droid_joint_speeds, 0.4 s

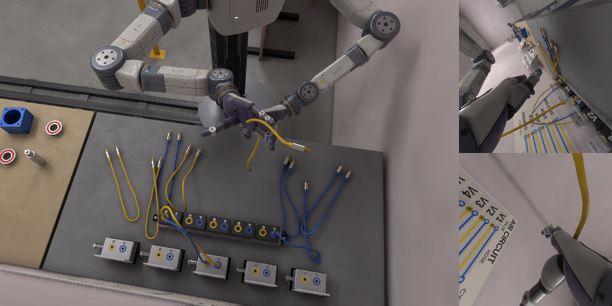R joints 94 55 -88 115 -20 -61 4, 662 -260 470, 72 -60 36, 58 80 18, 96, tips 15 -36 107, 21 129 108, 4 130 109, -13 130 105, -30 124 85. L joints 80 25 -99 98 6 1 -12, 562 -143 172, 77 -61 -20, 63 78 5, 0, tips 65 -96 80, 23 -81 105, 4 -84 112, -13 -79 106, -31 -69 91. Torso joints 707. Base. Camera 962 -377 1184, -36 12 -92, 34 94 -1

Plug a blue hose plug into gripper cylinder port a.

[0.00, 0.00, 0.00, 0.00, 0.00, 0.00, 0.00, 0.00, 0.000, 0.000, 0.000, 0.000, 0.000, 0.000, 0.000, 0.000, 0.000, 0.000, 0.000, 0.000, 0.000, 0.000, 0.000, -0.19, -0.32, 0.15, -0.47, -0.07, 0.02, -0.07, 1.00, 0.000, 0.000, 0.000, 0.000, 0.000, 0.000, 0.000, 0.000, 0.000, 0.000, 0.000, 0.000, 0.000, 0.000, 0.000, 0.000, 0.000, 0.000, 0.000]
